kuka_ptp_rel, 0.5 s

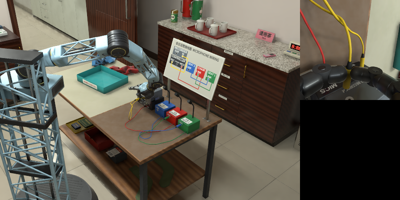R joints 83 71 35 87 2 45 -117, 534 -496 104, 39 48 -79, 49 62 62, 3, tips 0 -16 157, 30 101 174, 0 10 159, -30 95 176. Torso joints 644. Base. Camera -1427 -1005 1280, 84 19 -51, 22 -98 0

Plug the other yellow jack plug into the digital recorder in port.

PTP_REL {A1 -0.21, A2 0.57, A3 0.91, A4 -0.91, A5 -1.22, A6 0.21, A7 -2.50}
GRIP(0.0)
